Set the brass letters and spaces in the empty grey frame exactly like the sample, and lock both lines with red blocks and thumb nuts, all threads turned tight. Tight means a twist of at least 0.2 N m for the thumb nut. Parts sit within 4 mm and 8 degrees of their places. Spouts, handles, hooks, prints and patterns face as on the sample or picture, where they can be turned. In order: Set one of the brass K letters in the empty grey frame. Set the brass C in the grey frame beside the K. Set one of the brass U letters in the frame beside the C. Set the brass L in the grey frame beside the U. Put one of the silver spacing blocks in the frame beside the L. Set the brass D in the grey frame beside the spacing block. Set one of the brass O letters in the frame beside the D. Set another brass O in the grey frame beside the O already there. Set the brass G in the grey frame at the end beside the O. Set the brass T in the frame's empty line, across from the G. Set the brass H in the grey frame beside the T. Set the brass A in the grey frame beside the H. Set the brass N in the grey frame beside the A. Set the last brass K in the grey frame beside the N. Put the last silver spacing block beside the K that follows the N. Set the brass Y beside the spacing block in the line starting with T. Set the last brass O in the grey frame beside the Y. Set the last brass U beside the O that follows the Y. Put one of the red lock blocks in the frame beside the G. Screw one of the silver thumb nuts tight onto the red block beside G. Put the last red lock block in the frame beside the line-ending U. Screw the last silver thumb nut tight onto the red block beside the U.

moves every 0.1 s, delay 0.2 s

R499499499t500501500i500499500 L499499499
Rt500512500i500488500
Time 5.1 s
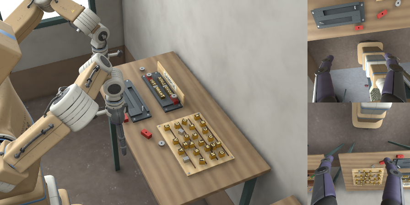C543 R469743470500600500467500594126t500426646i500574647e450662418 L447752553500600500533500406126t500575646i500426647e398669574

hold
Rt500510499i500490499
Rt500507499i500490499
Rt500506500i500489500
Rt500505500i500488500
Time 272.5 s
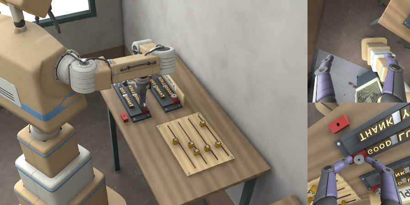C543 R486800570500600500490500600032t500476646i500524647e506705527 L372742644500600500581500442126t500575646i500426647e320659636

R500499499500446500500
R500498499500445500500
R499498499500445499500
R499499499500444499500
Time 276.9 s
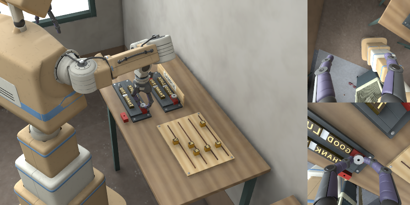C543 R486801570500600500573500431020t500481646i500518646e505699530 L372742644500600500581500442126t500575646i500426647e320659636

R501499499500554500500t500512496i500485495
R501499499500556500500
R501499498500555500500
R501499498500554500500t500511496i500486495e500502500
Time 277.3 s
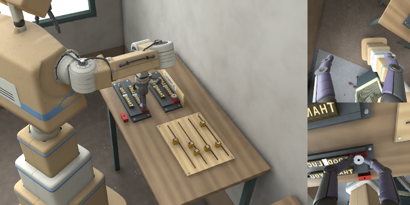C543 R486801570500600500500500400020t500482646i500518646e506703528 L372742644500600500581500442126t500575646i500426647e320659636

R501499498500554500500t500510496i500488495
R501499498500555500500t500509497i500489496
R501499498500555500500
R500499497499555500500i500488496
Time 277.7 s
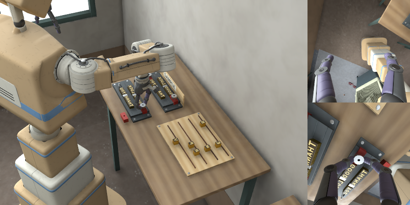C543 R486801570500600501428501430020t500482646i500519646e506705527 L372742644500600500581500442126t500575646i500426647e320659636

R500499497499554500500i500487496
R500499497500555500500e499500502
R500499497500555500500
R499499498500554500500e499502501
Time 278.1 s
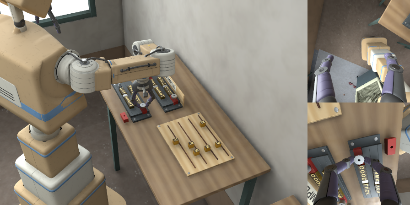C543 R486801570500600500400500504020t500482646i500519646e506708526 L372742644500600500581500442126t500575646i500426647e320659636

R499499498500554500500t500507497i500488496e499500502
R499499498500554500500i500489496e499497503
R499499498500554501500t500506498
R499499498500554501500t500507498i500488496e500503499
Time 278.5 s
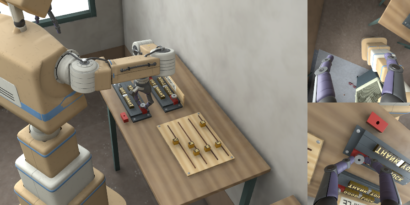C543 R486801570501600500434500575020t500482646i500519646e506708526 L372742644500600500581500442126t500575646i500426647e320659636

R499499498500554500500t500508497i500486495e499497503
R499499499500555500500t500509497
R499499499500555500500t500508497i500487496
R500499499501555500500e500506498
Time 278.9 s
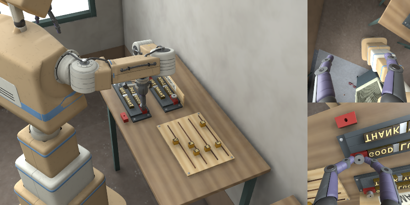C543 R486801570500600500508500600020t500482646i500519646e506708526 L372742644500600500581500442126t500575646i500426647e320659636

R500499499501555500500
R500498499500550500500
R500499499500532500500
hold
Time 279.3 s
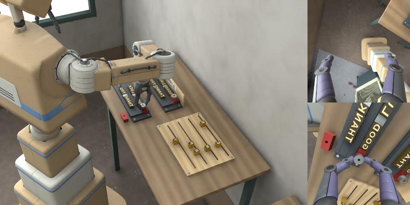C543 R486801569500600500577500564020t500482646i500519646e506711525 L372742643500600500581500442126t500575646i500426647e320659636

R500498499500502500500i500489496
Rt500508497i500490496
Rt500506498i500492498
R500498499500498500500t500502499i500497499
R499497499500495500500t500499500i500501500e500495502
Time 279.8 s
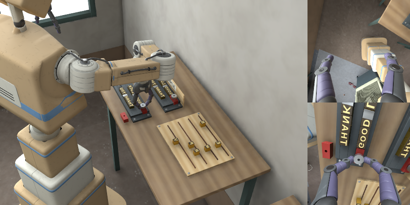C543 R486801570500600500583500556020t500481646i500518646e506711525 L372742644500600500581500442126t500575646i500426647e320659636

R499497499500487500500t500497500i500503500e500490504
R499498499500478500500t500496500i500505500
R500498499500464500500t500495500i500505500
R500499499500453500500t500497500i500503500
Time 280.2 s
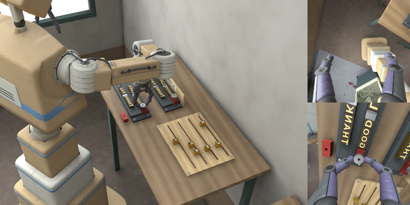C543 R486800570500600500575500567025t500479646i500520646e506709526 L372742644500600500581500442126t500575646i500426647e320659636

R499499499500446500500e499491504
R499499499500445500500
R500498499500445500500
R500499499500445500500
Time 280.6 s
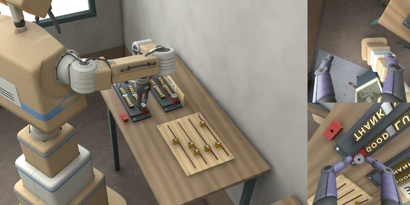C543 R486800570500600500514500599033t500475646i500524647e506705527 L372742644500600500581500442126t500575646i500426647e320658636

R499498499500446500500
R499499499500446500500
R500499499500445500500
R500499499500446500500
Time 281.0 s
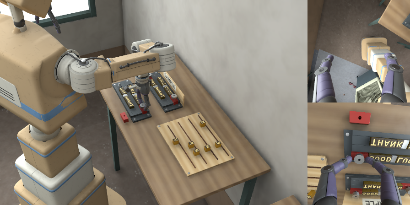C543 R486800570500600500438500578033t500475646i500524647e506703528 L372742643500600500581500442126t500575646i500426647e320659636

R499498498500445500500e498489504
R499498499500446500500
R500499499500445500500
R500499499500445500500
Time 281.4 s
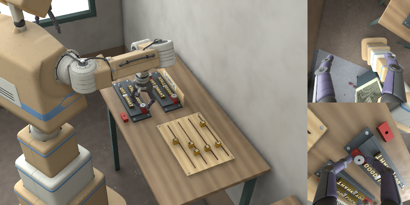C543 R486800570500600500400500510033t500475646i500524647e505699530 L372742644500600500581500442126t500575646i500426647e320659636

R500498499500444500500
R499498499500444500500e498498503
R499499499501445500500
R500499499501445500500e500499502
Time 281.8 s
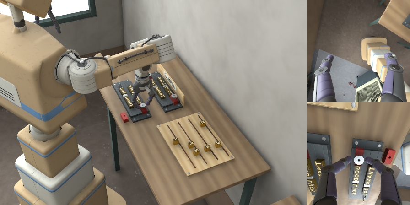C543 R486800570500600500424500435033t500475646i500524647e505697531 L372742644500600500581500442126t500575646i500426647e320658636

R500499499500445500500e499502501
R499499499500446499500
R499499499500446500500e500502500 Le502501501
R500498499500445500500
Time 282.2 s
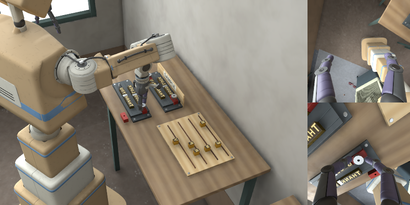C543 R486800570500600500495500400033t500475646i500524647e505696531 L372742644500600500581500442126t500575646i500426647e320659636

R500499498500445500500e500502501
R500499499500444500500
R500499499500444500500e500503500 Le502500501
R500498499501445500500
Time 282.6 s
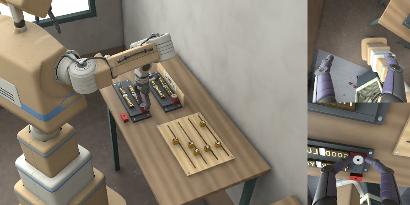C543 R486800570500600500569500427033t500475646i500524647e504696531 L372742644500600500581500442126t500575646i500426647e320659636

R499499498500445500500
R499499499500447500500
R499499500500457500500
R500498499500469500500
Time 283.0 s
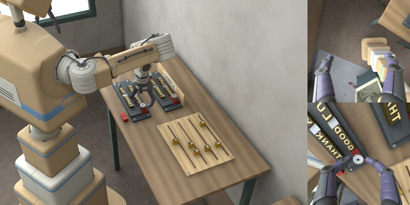C543 R486800569500600500600500501033t500475646i500524647e504695532 L372742643500600500581500442126t500575646i500426647e320659636

R500498499500474500500
R499499499501475500500e489480513
R499499499500482500500e485477518
hold
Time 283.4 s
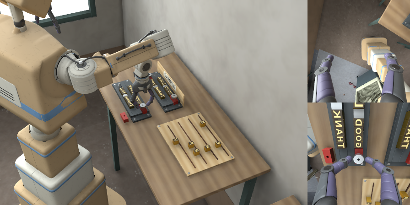C543 R486800570500600500589500547033t500475646i500524647e502690535 L372742643500600500581500442126t500575646i500426647e320659636

R500498499
hold
Rt500503500i500498500
R500499499t500506500i500495500
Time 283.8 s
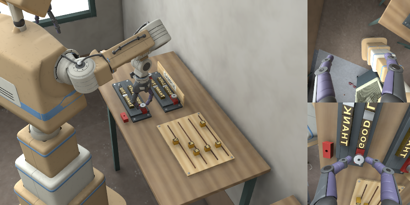C543 R486800570500600500583500556033t500475646i500524647e500687537 L372742644500600500581500442126t500575646i500426647e320659637

R500500499e498499502
Rt500504500i500495500
Rt500505498i500494498
R500499499501508500500t500511496i500484494e503505497
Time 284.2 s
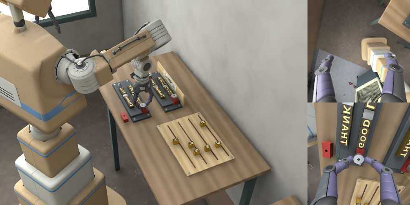C543 R486801570500600500583500556024t500480646i500520647e499687537 L372742644500600500581500442126t500575646i500426647e320659636

R500500499501520500500t500516493i500478490e508514492
R500499499500534500500t500514494i500480492e511518489
R500499499500546500500t500515494i500480492
R500499499500553500500e508520491
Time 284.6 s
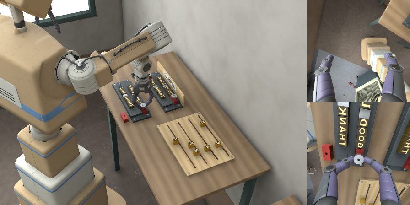C543 R486801570500600500592500538020t500482646i500518646e502691534 L372742644500600500581500442126t500575646i500426647e320659636

R500498500500555500500
R501498499500555500500
R501499499500554499500
R501499499500554499500
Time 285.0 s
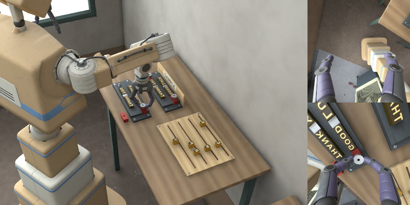C543 R486801570500600500593500462019t500482646i500518646e505698530 L372742644500600500581500442126t500575646i500426647e320659636

R501499499500555500500t500514495i500482493
R501499499500554500500
R502499499500554500500
R502499499500554499500i500483493
